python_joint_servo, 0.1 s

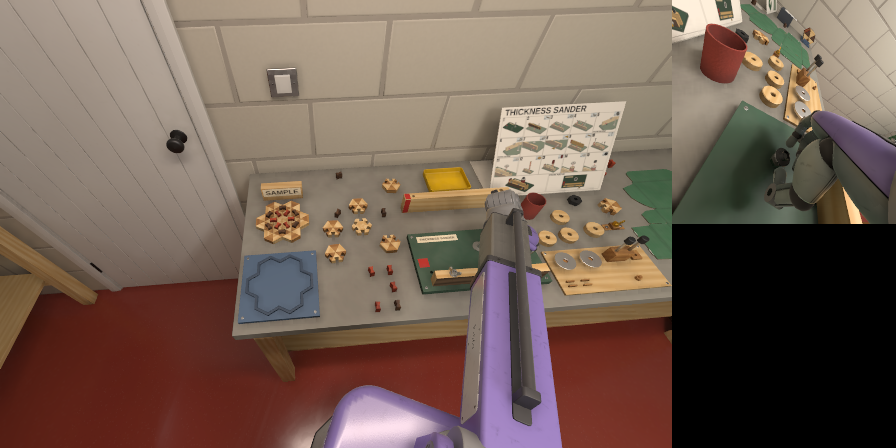R joints 3 78 140 -38 -72 87, 692 -140 30, 0 0 -100, 18 -98 0, 16, tips 17 23 104, 17 73 106, 6 36 87, -8 32 78, -18 32 70. Torso joints 699. Base. Camera 27 196 831, 57 20 -80, 33 -94 0
arm.servo_j([0.055, 1.363, 0.140, -0.663, -1.263, 1.516])
arm.gripper.move(0.016)
arm.move_thumb(0.017, 0.023, 0.104)
arm.move_index(0.017, 0.073, 0.106)
arm.move_middle(0.006, 0.036, 0.087)
arm.move_ring(-0.008, 0.032, 0.078)
arm.move_little(-0.018, 0.032, 0.070)
torso.move(0.699)
base.move(0.000, 0.000, 0.000)

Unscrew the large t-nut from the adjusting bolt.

arm.servo_j([0.056, 1.363, 0.140, -0.663, -1.262, 1.514])
arm.gripper.move(0.012)
arm.move_thumb(0.018, 0.027, 0.104)
arm.move_index(0.018, 0.068, 0.106)
arm.move_ring(-0.009, 0.031, 0.077)
